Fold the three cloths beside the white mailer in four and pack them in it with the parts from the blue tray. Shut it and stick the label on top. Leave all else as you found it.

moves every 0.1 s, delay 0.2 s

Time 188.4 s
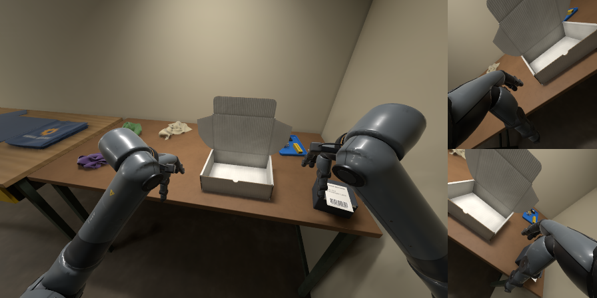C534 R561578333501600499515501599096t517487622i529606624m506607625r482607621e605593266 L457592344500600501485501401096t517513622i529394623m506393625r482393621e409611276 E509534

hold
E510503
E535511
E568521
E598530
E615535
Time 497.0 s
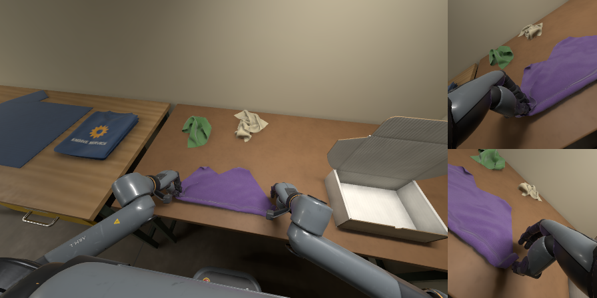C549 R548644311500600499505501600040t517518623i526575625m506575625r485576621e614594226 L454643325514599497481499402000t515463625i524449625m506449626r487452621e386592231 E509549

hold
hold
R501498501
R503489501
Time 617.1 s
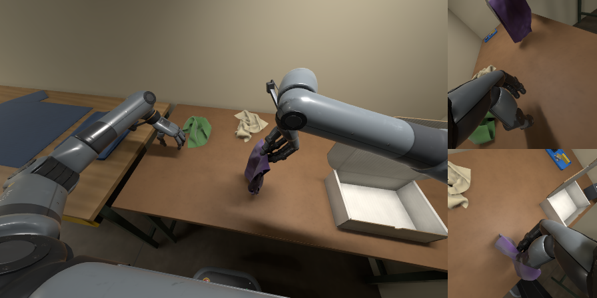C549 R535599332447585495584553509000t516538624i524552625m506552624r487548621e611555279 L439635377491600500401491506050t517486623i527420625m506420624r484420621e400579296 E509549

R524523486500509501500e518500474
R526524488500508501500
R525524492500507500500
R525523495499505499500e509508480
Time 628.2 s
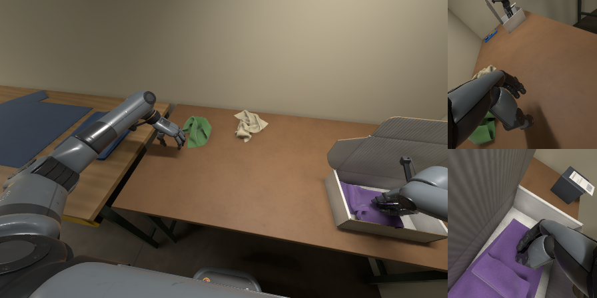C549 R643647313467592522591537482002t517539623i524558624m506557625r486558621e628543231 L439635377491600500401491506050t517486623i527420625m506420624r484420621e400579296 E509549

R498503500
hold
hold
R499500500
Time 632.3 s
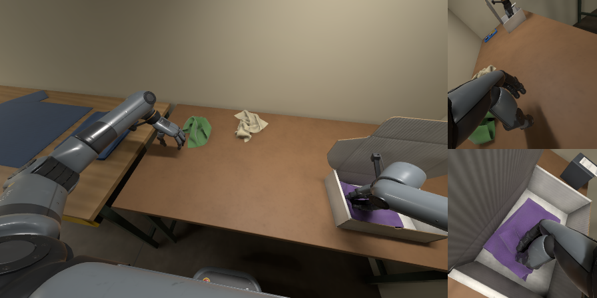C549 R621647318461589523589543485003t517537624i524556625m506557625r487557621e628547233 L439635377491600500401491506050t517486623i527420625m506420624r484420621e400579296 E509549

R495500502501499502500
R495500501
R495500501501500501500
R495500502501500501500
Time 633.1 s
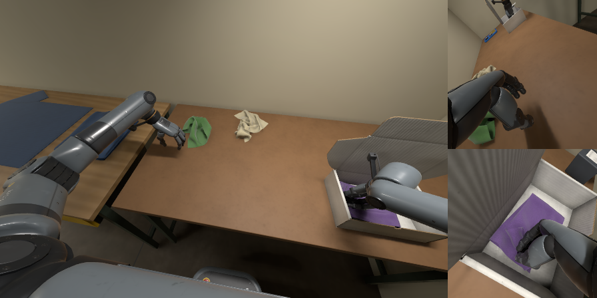C549 R617647319458587524588546486003t517537624i524556625m506556625r487557621e628548234 L439635377491600500401491506050t517486623i527420625m506420624r484420621e400579296 E509549

hold
R502494500501499500500m500500499
R504488499501498498500
R507483499500496497500
R510480499500495496500m500500501
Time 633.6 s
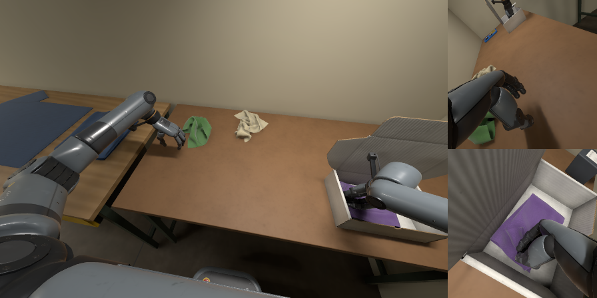C549 R618645319458588524588545488003t517537624i524556625m506556624r487557621e628546232 L439635377491600500401491506050t517486623i527420625m506420624r484420621e400579296 E509549

R513484499501494496500
R515492498501494497500
R519498498501493498500
R523501499500492498500
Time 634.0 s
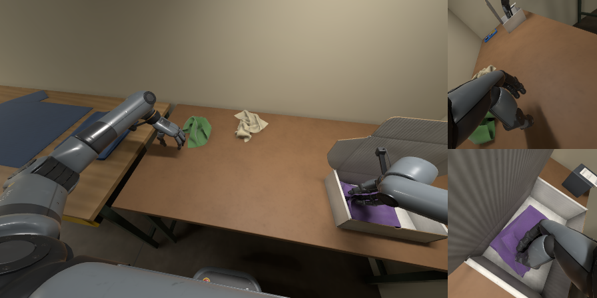C549 R622639319461589522591541495003t517537624i524556625m506556625r487557621e628541230 L439635377491600500401491506050t517486623i527420625m506420624r484420621e400579296 E509549

R526502499500492498500
R525503500501492498500
R521505501501492498500
R517507501501493499500
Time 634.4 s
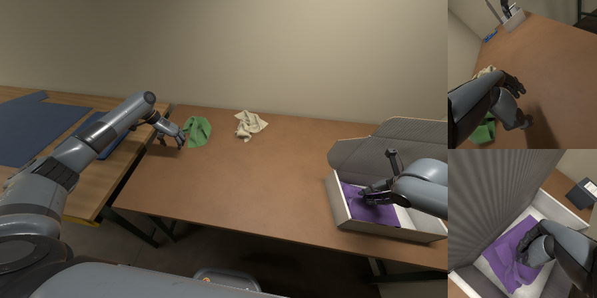C549 R632639318461590518592539506003t517537624i524556625m506556625r487557621e627540229 L439635377491600500401491506050t517486623i527420625m506420624r484420621e400579296 E509549

R513512502501496499500
R510516503e501509507
R506516503500500500500e501510508
R504512503
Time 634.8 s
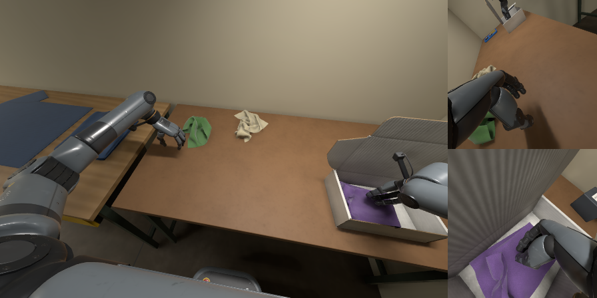C549 R639644319461591515592537514003t517537624i524556625m506556625r487557621e628543231 L439634377491600500401491506050t517486623i527420625m506420624r484420621e400579296 E509549

R501508501
hold
hold
hold
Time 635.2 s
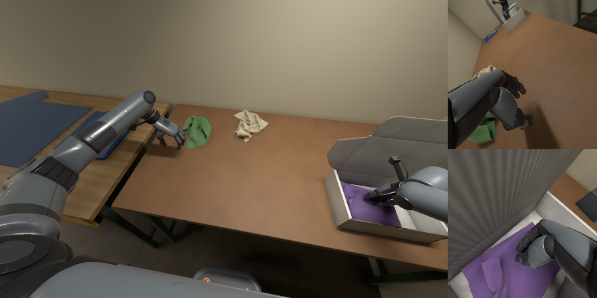C549 R640648320461591515592537514003t517537624i524556625m506556625r487557621e628545233 L439634377491600500401491506050t517486623i527420625m506420624r484420621e400579296 E509549

hold
R498500501
R496500502
R494500503
R494500503
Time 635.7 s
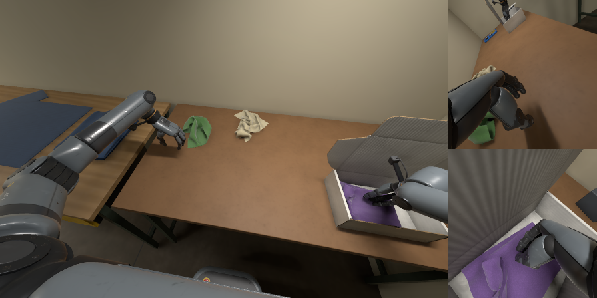C549 R640648320461591516592537514003t517537624i524556625m506556625r487557621e628545233 L439634377491600500401491506050t517486623i527420625m506420624r484420621e400579296 E509549

R495500503
R495499502
R495499502
R495500502
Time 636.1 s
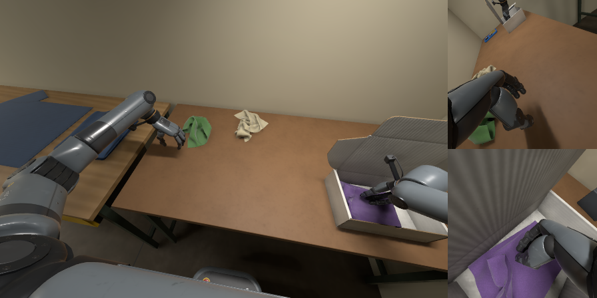C549 R637648321461591516592537514003t517537624i524556625m506556625r487557621e628546233 L439634377491600500401491506050t517486623i527420625m506420624r484420621e400579296 E509549

R495500503
R495500503
R494500502
R494500502
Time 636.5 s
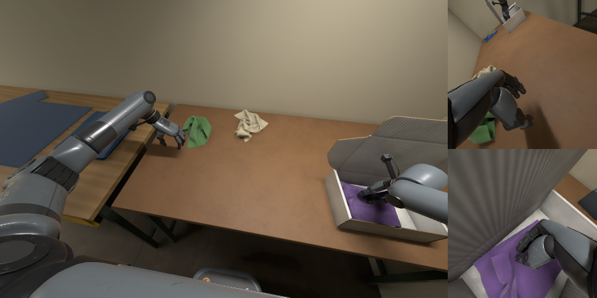C549 R635648322461591516592537514003t517537624i524556625m506556625r487557621e628547234 L439634377491600500401491506050t517486623i527420625m506420624r484420621e400579296 E509549

R494500502
R495500502
R495500502
R495500503
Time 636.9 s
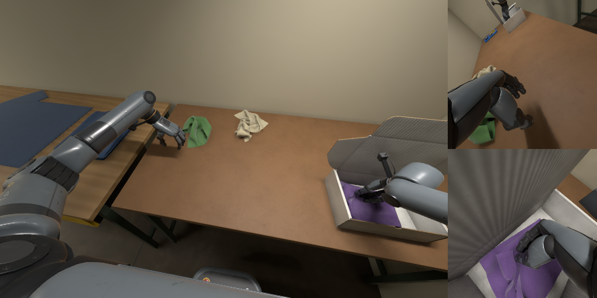C549 R633648323461591515592537514003t517537624i524556625m506556625r487557621e628548234 L439634377491600500401491506050t517486623i527420625m506420624r484420621e400579296 E509549

R495500502
R495500502
R494500502
R494499502500499500500
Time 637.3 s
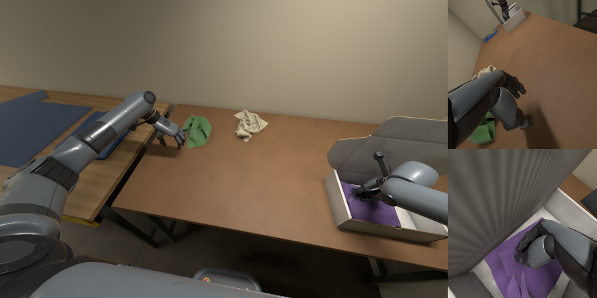C549 R631648324461591516592537514003t517537624i524556625m506556625r487557621e628548235 L439634377491600500401491506050t517486623i527420625m506420624r484420621e400579296 E509549

R495499502
R495499502500500501500
R494499502500500502500
R494499502
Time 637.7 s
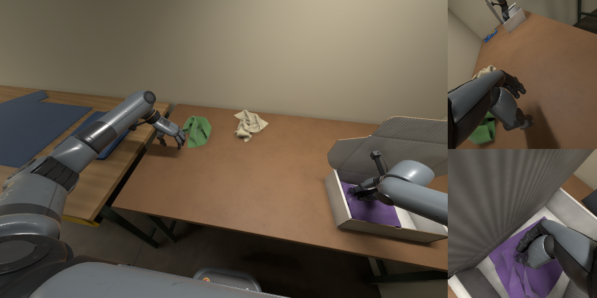C549 R629648325461591515592537514003t517537624i524556625m506556625r487557621e628549235 L439634377491600500401491506050t517486623i527420625m506420624r484420621e400579296 E509549

R495499502500499501500
R495500502501499501500
R495500502501500502500
R495500501
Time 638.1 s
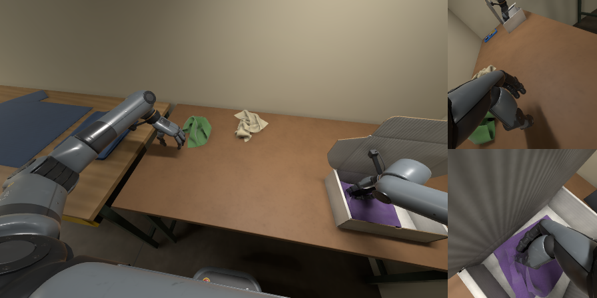C549 R626647326459590515591539515003t517537624i524556625m506556625r487557621e628549236 L439634377491600500401491506050t517486623i527420625m506420624r484420621e400579296 E509549

R495499501500500501500
R495499501500499501500
R495499501500499502500
R494500501501500502500
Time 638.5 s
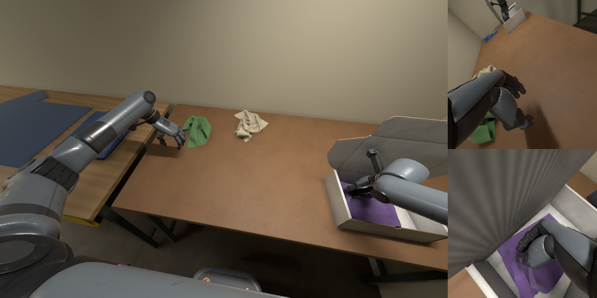C549 R624647327457589515590541515003t517537624i524556625m506556625r487557621e628549236 L439634377491600500401491506050t517486623i527420625m506420624r484420621e400579296 E509549

R494500501
R494501500500500501500
R495500501500499502500
R495500501
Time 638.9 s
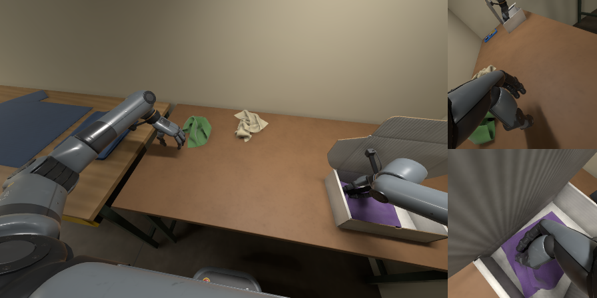C549 R621647327455588516589543516003t517537624i524556625m506556625r487557621e628550236 L439634377491600500401491506050t517486623i527420625m506420624r484420621e400579296 E509549

R495500501501500501500
R494501500501500502500
R495501500
hold
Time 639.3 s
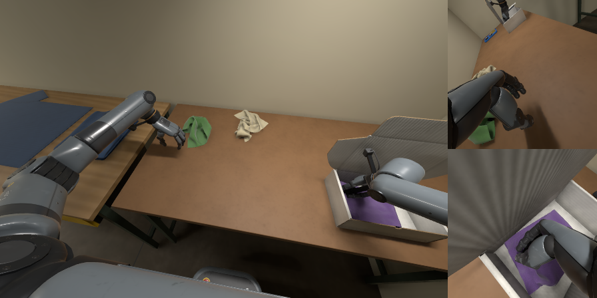C549 R619647328452586517588545517003t517537624i524556625m506556625r487557621e628550236 L439634377491600500401491506050t517486623i527420625m506420624r484420621e400579296 E509549

hold
hold
R501493497500500499500t500496500i500504500m500504500r500504500
R502485495500500498500t500491500i501510500m500510500r499509500
